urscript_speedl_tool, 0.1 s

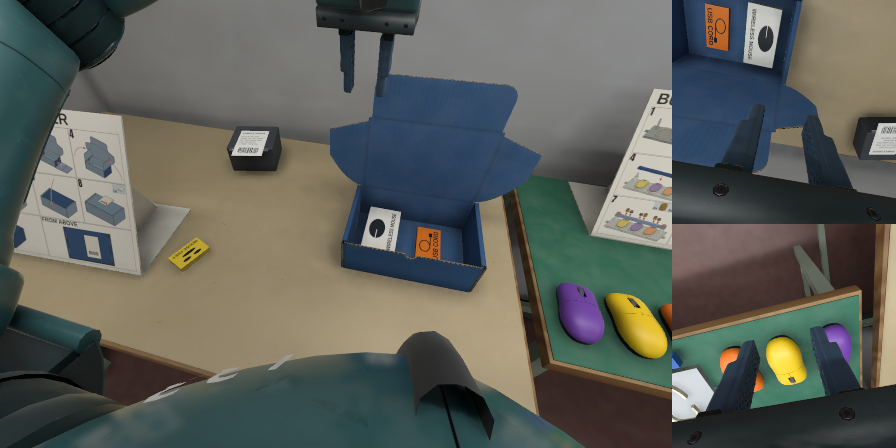R 461 357 86, 3 99 13, -96 -1 27, 45. L 40 174 415, 3 99 13, -96 0 28, 34. Base. Head 16 48. Camera 515, 0 74 67, 100 0 0

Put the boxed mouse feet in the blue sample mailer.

speedl(in_tool([0.000, 0.000, 0.000, 0.00, 0.00, 0.00]), a=5) # right
rq_move(150) # right
speedl(in_tool([0.000, 0.000, 0.000, 0.00, 0.00, 0.00]), a=5) # left
rq_move(176) # left
set_base([0.000, 0.000, 0.00])
set_head([0.00, 0.00])
